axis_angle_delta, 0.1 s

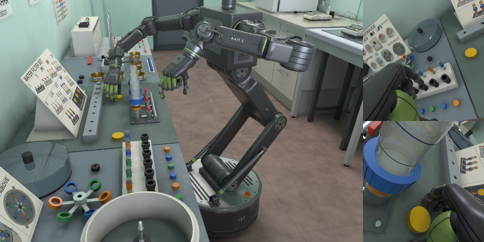R 511 -234 796, 0 -1 -100, 50 86 0, 71, tips 15 4 124, 21 89 125, 4 89 126, -12 89 122, -27 91 108. L 439 329 1013, -1 0 -100, -100 1 1, 46, tips 15 -5 124, 15 -88 125, 6 -44 74, -10 -40 66, -21 -38 59. Base. Camera 822 1194 1409, -38 -80 -47, -90 43 1

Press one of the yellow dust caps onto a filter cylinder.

right position: 0.0 0.0 0.0; rotation: 0.69 0.72 0.05 0.1; gripper: 6.3; thumb: 0.0 0.7 0.0; index: 0.0 -0.6 0.0; middle: 0.0 -0.5 -0.1; ring: 0.0 -0.4 0.0; little: 0.0 -0.5 0.1
left position: 0.0 0.0 0.0; gripper: 4.6; thumb: 0.0 0.0 0.0; middle: 0.0 0.1 0.0; ring: 0.0 0.0 0.0; little: 0.0 0.0 0.0
base: 0.0 0.0 0.0
